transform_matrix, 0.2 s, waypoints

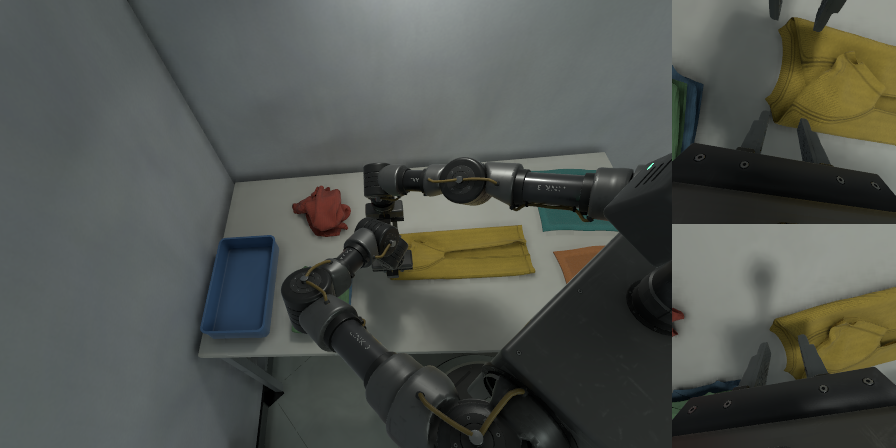R 604 -60 62, -14 5 -99, -63 -77 5, 40. L 498 13 61, 16 -19 -97, -63 -77 5, 40. Base. Camera 123 345 1074, 51 -25 -83, -61 -78 -14
right matrix: 0.763 -0.631 -0.142 0.604 -0.631 -0.774 0.049 -0.060 -0.141 0.052 -0.989 0.062; gripper: 0.040
left matrix: 0.757 -0.635 0.156 0.498 -0.607 -0.771 -0.193 0.013 0.243 0.051 -0.969 0.061; gripper: 0.040
base: 0.000 0.000 0.000

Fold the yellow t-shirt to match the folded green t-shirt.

right matrix: 0.763 -0.630 -0.142 0.604 -0.630 -0.775 0.049 -0.060 -0.141 0.052 -0.989 0.061
left matrix: 0.756 -0.635 0.156 0.497 -0.608 -0.770 -0.193 0.013 0.243 0.051 -0.969 0.061
base: 0.000 0.000 0.001
